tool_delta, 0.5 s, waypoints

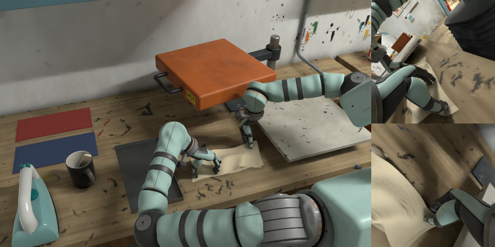R 215 810 919, 17 85 -50, -27 53 80, 1, tips 13 28 105, 18 42 105, 3 42 106. L 58 819 795, 2 100 0, -96 2 -28, 53, tips 13 -6 105, 17 -72 106, 3 -72 105. Camera 832, -1 61 79, 100 1 0

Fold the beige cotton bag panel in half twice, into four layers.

R500500500500500500499t500503499i500498499m500499500 L500500504500500500494t500495500i500504500m501505501
